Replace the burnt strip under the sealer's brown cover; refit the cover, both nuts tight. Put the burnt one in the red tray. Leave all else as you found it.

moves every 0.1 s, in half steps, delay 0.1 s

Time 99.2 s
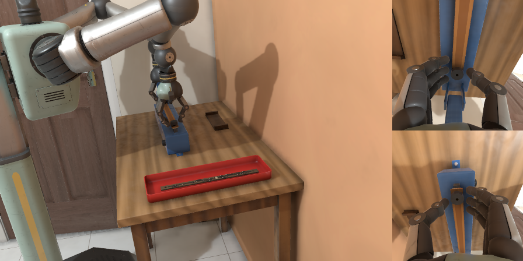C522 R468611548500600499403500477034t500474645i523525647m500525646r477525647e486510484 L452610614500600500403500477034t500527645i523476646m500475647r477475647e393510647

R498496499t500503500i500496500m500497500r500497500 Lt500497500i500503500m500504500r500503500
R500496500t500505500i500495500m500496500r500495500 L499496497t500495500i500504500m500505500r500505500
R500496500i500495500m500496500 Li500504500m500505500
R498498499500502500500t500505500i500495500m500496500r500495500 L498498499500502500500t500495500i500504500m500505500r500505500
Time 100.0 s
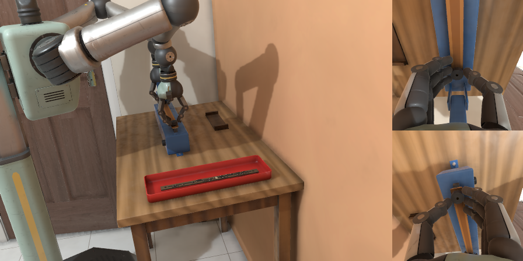C522 R468610548500600499400500492021t500481645i523517647m500519647r477517647e487510484 L452610614500600500400500492020t500520645i523482646m500482647r477483647e393509647

R501498498500536500500t500511495i500495498m500494498r500496498 L496498501501536498500t500490495i500504498m500506497r500504498
R501498498500538500500m500494498 L496498501501536498500t500491496
R499498497500536500500t500510496i500495498m500493498r500495499 L496498501500536500500t500488496i500505499m500508498r500506499e503488492
R499498497500534500500t500512496i500494498m500492498r500495499 L497496501500534500500t500487495i500505499m500510497r500507498
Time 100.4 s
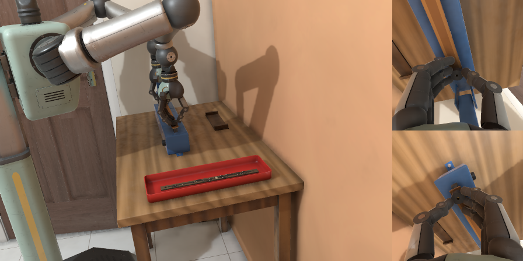C522 R469611548500600500402500520017t500484643i523515646m500518646r477514645e487512483 L451610614500600500402500520016t500517643i523486645m500483646r477485645e392508647

R498498499500520500500t500514495i500493498m500490497r500495499 L497496501500520500500t500484494i500506499m500512497r500508498
R496498499t500516493i500492497m500489496r500495498 L499498502500508500500t500483492i500505498m500513496r500509497
Rt500517492i500491497m500488496r500496498
Rr500497499 Lt500484493i500502499r500508497
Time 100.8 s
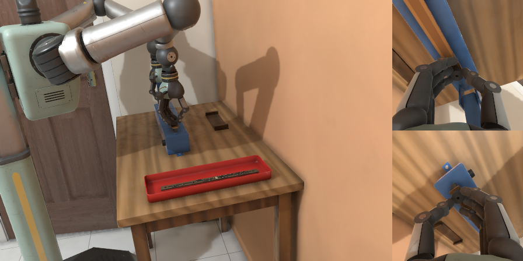C522 R470610548500600500405500532016t500485643i523514646m500518646r477508643e487513483 L451610614500600500405500533014t500515644i523492643m500484646r477486646e392507646

R494498498500500500500t500516493r500499500 Lt500487495i500499501m500511497r500507498
Rt500514494i500492497m500489497r500501501 Lt500489496i500498501m500510497r500506498
Rt500513495i500493498m500490497r500502501 Lt500491496i500497501m500509497r500505498
Rt500511495m500491497r500502501 L499498502t500492497i500497501m500507498r500504499
Rt500508497i500495499m500493498 Lt500495498m500505499r500502499
Rt500503499i500498499m500498499r500499500 L499496502t500498500i500501500m500502500r500501500
R496496499t500500499i500501500m500501500e499494504 Lt500500499m500499500r500499500
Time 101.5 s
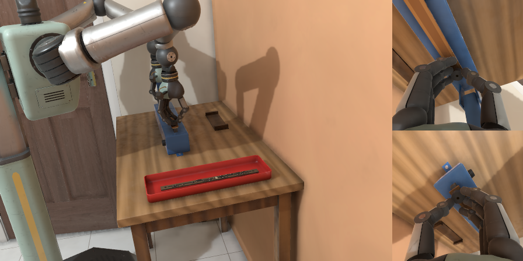C522 R469610548500600500405500532016t500484644i523514646m500518646r477508644e487513483 L451610614500600500405500533015t500516644i523489644m500483647r477486646e392507646

Rt500500499r500500499e496486505 L499496502t500501500i500501500
Rt500500499i500501500m500501500r500501500 Li500499500r500499500
R497496497t500499500m500501500r500502500e494484504 Lm500499500r500499500
Rt500498500i500503500m500503500r500504501e494482504 L498496499t500502500i500496500m500497500r500497500
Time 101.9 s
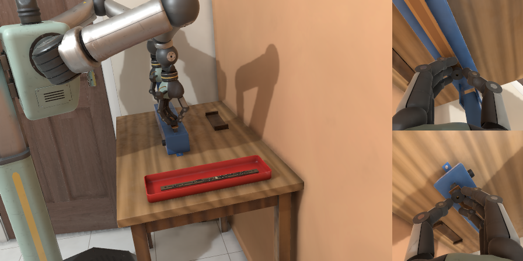C522 R469610548500600500405500532020t500482644i523516646m500520646r477508643e487511483 L451609614500600500405500533019t500518644i523490644m500482647r477484646e392506646

R496496499t500493501i500507500m500507500r500511502 L498496499t500507500i500491501m500493499r500493500
R496496499t500487501i500511500m500510500r500517502 L498494499t500513500i500486502m500491499r500489500
R498486499t500481500i500513500m500512500r500519502 L498486499t500514500i500483502m500489499r500487500
R498472499t500484500i500514500m500512500r500518501 L498474499t500514500i500483501m500489500r500487500
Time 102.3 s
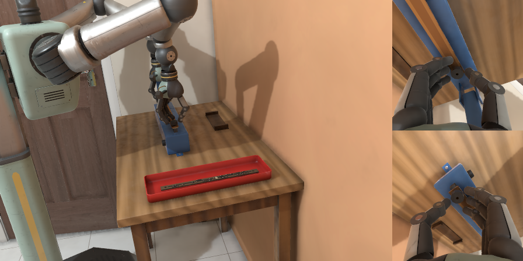C522 R469609548500600500405500532034t500475644i523523646m500527647r477519645e486508483 L451609614500600500405500532033t500526645i523480645m500475646r477477646e392506646

R498450499t500487500i500513500m500512500r500516501 L498452499t500513500i500484501m500488500r500487500
R496432501t500489500i500513500m500512500r500514501e482458490 L495432496t500512500i500486500m500488500r500487500
R481420500i500510500r500511500e468434493 L486420493t500510500i500489500m500490500r500489500
R466412499m500505500r500507500e464430494 L475414487i500493500r500493500
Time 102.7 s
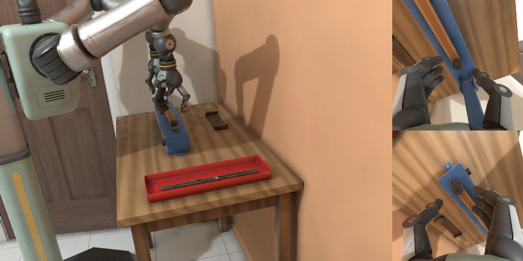C522 R469598548500600500405500532063t500460645i523538646m500540647r477538647e484502481 L451597614500600500405500533060t500540645i523462646m500462646r477462646e389501645

R451422500m500501500 L464422481e467450491
R445440500 L459438478e467446485
R453454501 L465452479e470456488
R464466500 L472464482
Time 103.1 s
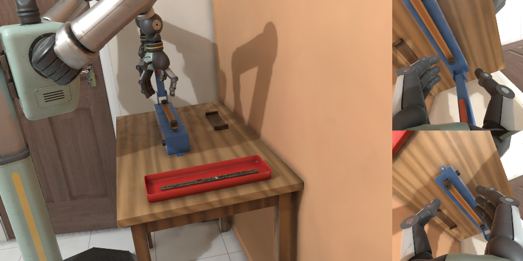C522 R458582548500600500405500532069t500456644i523543646m500543647r477543646e477490479 L443582610500600500405500532069t500544645i523458646m500458646r477457646e382490644

R481482500 L484480490
hold
R498500499
hold
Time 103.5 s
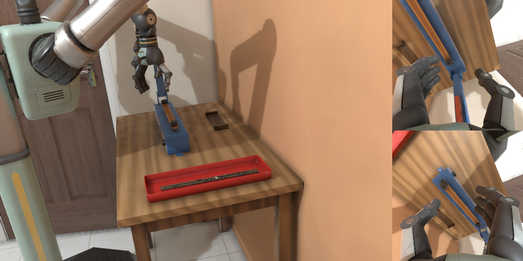C522 R455579549500600500405500532069t500456644i523543646m500543647r477543646e475487480 L441578608500600500405500532069t500544645i523457646m500458646r477457646e378487643

hold
hold
hold
hold
hold
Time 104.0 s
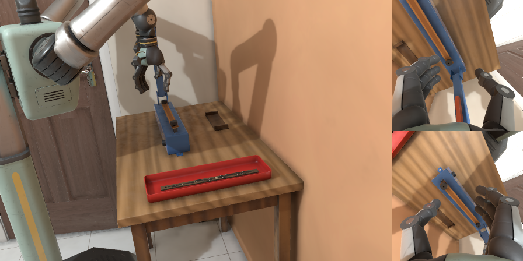C522 R455579548500600500405500532069t500456644i523543646m500543647r477543646e475487480 L441578608500600500405500532069t500544645i523457646m500458646r477457646e378487643

hold
hold
hold
hold
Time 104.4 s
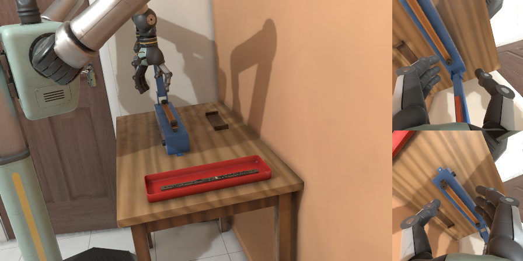C522 R455579549500600500405500532069t500456644i523543646m500543647r477543646e475487480 L441578608500600500405500532069t500544645i523457646m500458646r477457646e378487643

hold
hold
hold
hold
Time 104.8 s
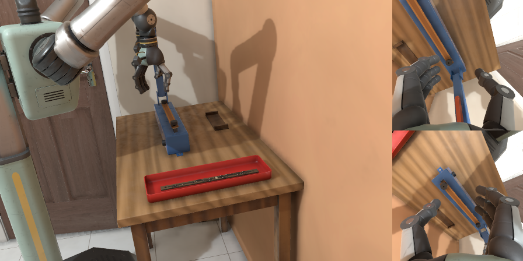C522 R455579549500600500405500532069t500456644i523543646m500543647r477543646e475487480 L441578608500600500405500532069t500544645i523457646m500458646r477457646e378487643

done
